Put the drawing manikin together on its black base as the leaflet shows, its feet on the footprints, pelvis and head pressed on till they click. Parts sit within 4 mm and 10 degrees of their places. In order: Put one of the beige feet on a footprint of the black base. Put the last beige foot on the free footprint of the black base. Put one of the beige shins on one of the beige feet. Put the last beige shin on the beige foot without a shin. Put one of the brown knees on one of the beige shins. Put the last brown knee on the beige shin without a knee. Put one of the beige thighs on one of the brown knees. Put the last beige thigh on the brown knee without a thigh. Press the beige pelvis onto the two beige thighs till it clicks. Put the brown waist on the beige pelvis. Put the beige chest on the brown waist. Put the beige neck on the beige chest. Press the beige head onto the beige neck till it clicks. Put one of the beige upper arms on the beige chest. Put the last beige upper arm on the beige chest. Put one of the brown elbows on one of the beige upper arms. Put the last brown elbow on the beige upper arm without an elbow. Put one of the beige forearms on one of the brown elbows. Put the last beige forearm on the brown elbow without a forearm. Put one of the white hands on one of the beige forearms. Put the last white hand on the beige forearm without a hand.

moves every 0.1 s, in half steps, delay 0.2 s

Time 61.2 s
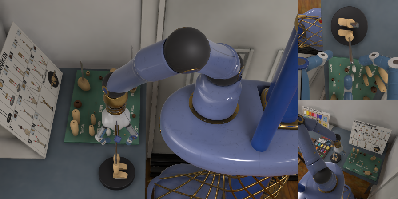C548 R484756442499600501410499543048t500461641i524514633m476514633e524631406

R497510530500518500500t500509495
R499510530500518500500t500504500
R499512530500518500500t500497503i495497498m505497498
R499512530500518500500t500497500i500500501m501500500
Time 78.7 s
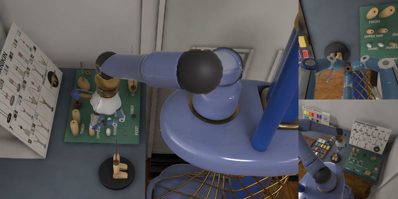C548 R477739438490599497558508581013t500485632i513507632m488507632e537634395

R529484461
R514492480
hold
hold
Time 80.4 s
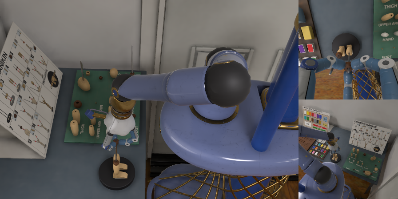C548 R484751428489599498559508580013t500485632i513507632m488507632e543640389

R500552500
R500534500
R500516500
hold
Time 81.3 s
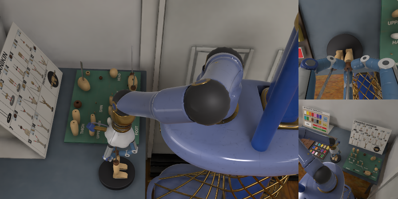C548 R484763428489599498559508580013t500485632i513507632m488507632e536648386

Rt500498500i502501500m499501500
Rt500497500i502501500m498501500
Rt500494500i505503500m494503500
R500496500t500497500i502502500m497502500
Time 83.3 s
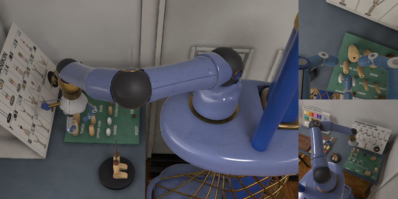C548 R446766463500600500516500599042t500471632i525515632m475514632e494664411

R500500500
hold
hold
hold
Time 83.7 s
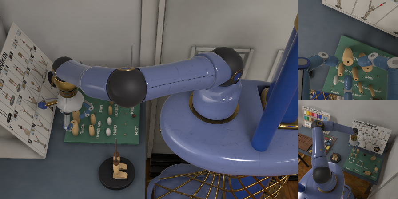C548 R445766464500600500515500599042t500471632i525515632m475514632e494664411

R501516498t500504500i498498500m502499500
R501534498t500506500i496498500m504498500
R498538499i496498500
R498530499t500504500i496498500m504498500
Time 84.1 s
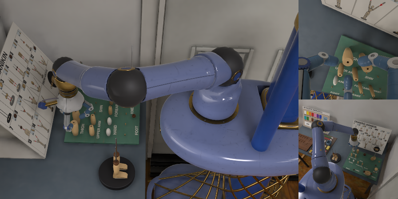C548 R445768464500600500515500599040t500473632i524514632m476514632e493666411

R502516501i496498500m504498500
Rt500502500i496498500
R500500500t500502500i496498500m504498500
Rt500503500i496497500m504498500
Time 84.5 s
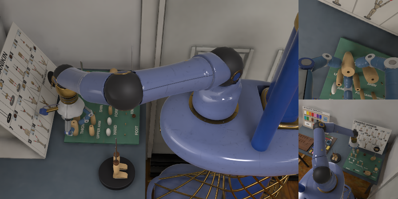C548 R445774464500600500515500599029t500478632i519512632m480511632e492668412

Rt500503500i496497500
Rt500504500i499499500m500500501
Rt500501499i498499498m502498498
Rt500503497i494496495m507496495
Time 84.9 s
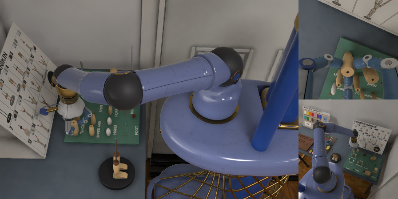C548 R445774464500600500515500599023t500480633i516509633m483510633e492668412

Rt500505496i489494493m511493493
Rt500506496
R501496498m510495494
R504482495499498502500
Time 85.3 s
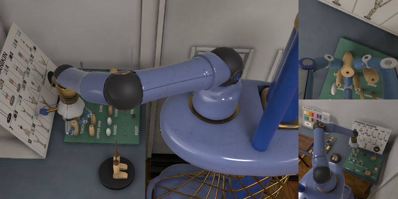C548 R445774464500600500515500599021t500481632i516508632m484509631e492668412

R511466490499496502500e516480485
R527452470500492500500i490496494
R542442451501488498500
R555434444499486497500
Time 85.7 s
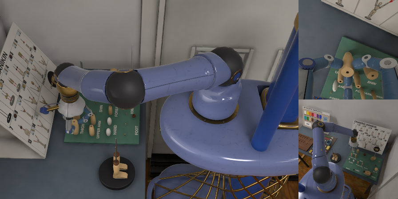C548 R446769462499600500513500599021t500481632i516508632m484509632e496664409

R560430437498484499500
R561428435498482499500e584436457
R561428435499482497500
R561428435499484497500
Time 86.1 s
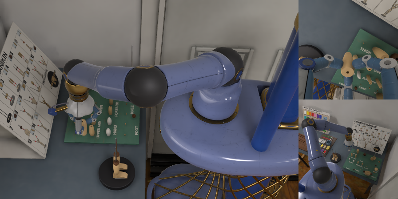C548 R458755450498600499502501600021t500481632i516508632m484509632e511649400

R560428437499484497500
R559430435499484497500
R559430435499482497500e603458486
R557432438499484497500
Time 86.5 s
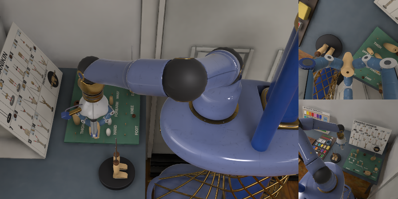C548 R470740437499600498490501599021t500481632i516508632m484509632e532636395

R555434442501484498500
R543450454502488496500
R528466469499492497500
R512482484499496497500
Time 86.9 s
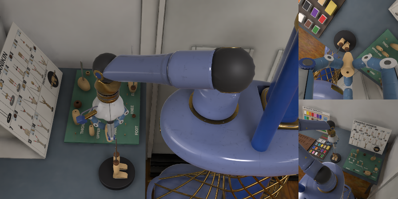C548 R482726424499600498478501598021t500481632i516508632m484509632e553630395

hold
R501498498
hold
hold
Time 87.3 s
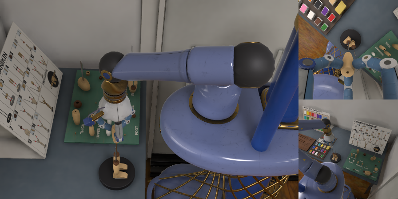C548 R485722421500600498476502597021t500481632i516508632m484509632e556629395

hold
R498518499
R495534497
R496534498502500501500
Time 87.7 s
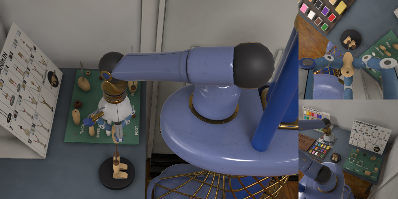C548 R485724421500600498476502597021t500481632i516508632m484509632e555629395

R498524499i489497494m510494494
R502520501
R499524502
R500540500t500503498i493498496m507496496e484516488
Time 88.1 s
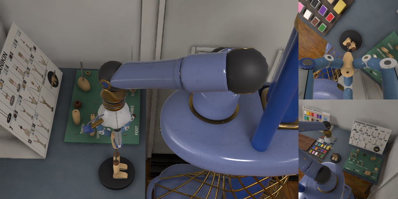C548 R484730421500600499476501597021t500481632i515509632m484509632e552631394

R500554500e476524485
R500564500t500504498i492498495e470526484
R499564502i491497495m509496495e469526486
R500552500t500506497i490497494m510495494e475522488
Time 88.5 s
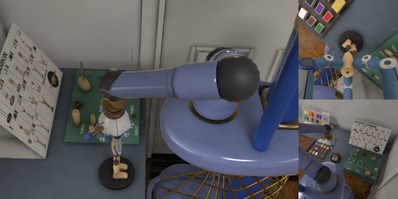C548 R484741421500600499476501597021t500481632i515509632m484509632e547636391

R500534500e484516492
R502516501m510495493
Rt500505498i491497495m509495495
Rt500503498i493498496m507496496
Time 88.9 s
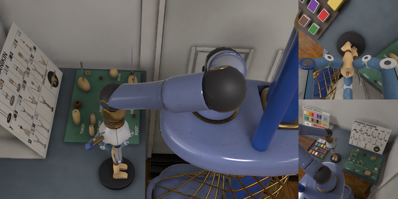C548 R484749421500600499476501597021t500481632i515509632m484509632e543640389

hold
Ri494499497m505497497
R500500500t500501500i498499499m502499499
R500502500t500499500i501500500m500501500
Ri501501500m499501500
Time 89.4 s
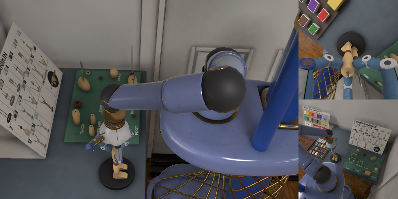C548 R484749421500600499476501597021t500481632i515509632m484509632e543640389

Rt500498500i502501500m498501500
Rt500497500i502502500m498501500
Rt500496500i503502500m497502500
Ri503502500
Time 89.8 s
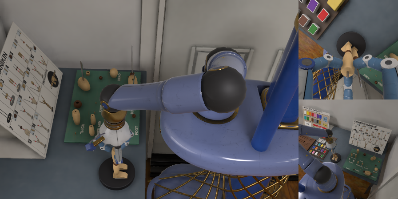C548 R484749421500600499476501597025t500479632i517510632m482510632e543640389

R500496500t500499500
R499478502t500495500i506503500m495503500
R498456504
R491440514
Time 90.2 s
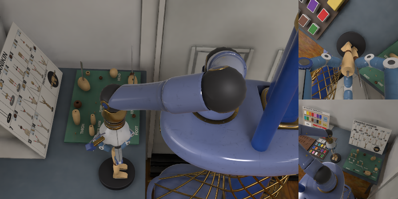C548 R484749421500600499476501597032t500476632i520512632m479512632e544639389

R480440530500496500500e500476520
R462472555500486500500i501501500e457490522
R448510575500478500500e416506525
R442532583501476498500
